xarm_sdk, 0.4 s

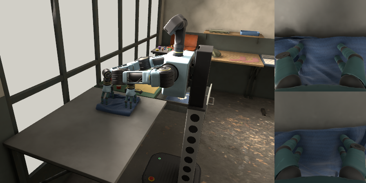R 579 -38 765, 1 0 -100, 4 -100 0, 100, tips 19 -58 131, 19 58 131, -19 59 131, -19 -58 131. L 384 -45 764, 0 0 -100, -4 100 0, 84, tips 19 51 131, 19 -49 131, -19 -49 132, -19 49 131. Base. Camera -151 1304 1512, 31 -86 -40, -94 -35 3
right.set_servo_cartesian([579.4, -37.5, 764.9, -179.9, -0.4, 2.2])
right.set_gripper_position(761)
right.move_thumb(18.9, -58.4, 130.7)
right.move_index(18.6, 57.9, 131.2)
right.move_middle(-18.6, 58.5, 131.3)
right.move_ring(-18.6, -58.0, 130.9)
left.set_servo_cartesian([383.7, -45.0, 764.2, 179.8, 0.0, -177.6])
left.set_gripper_position(641)
left.move_thumb(18.8, 51.1, 131.5)
left.move_index(18.6, -49.3, 130.9)
left.move_middle(-18.6, -48.7, 131.6)
left.move_ring(-18.6, 48.8, 131.1)
base.move(0.0, 0.0, 0.0)

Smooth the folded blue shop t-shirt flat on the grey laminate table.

right.set_servo_cartesian([570.5, -47.0, 763.1, -180.0, -0.4, -4.6])
right.set_gripper_position(756)
right.move_thumb(19.0, -58.1, 130.7)
right.move_index(18.6, 58.2, 131.2)
right.move_middle(-18.6, 57.5, 131.3)
right.move_ring(-18.6, -58.3, 130.9)
left.set_servo_cartesian([376.3, -30.0, 762.8, 179.5, 0.2, -184.7])
left.set_gripper_position(638)
left.move_thumb(18.8, 50.9, 131.5)
left.move_index(18.6, -49.1, 131.0)
left.move_middle(-18.6, -47.9, 131.6)
left.move_ring(-18.6, 49.1, 131.1)
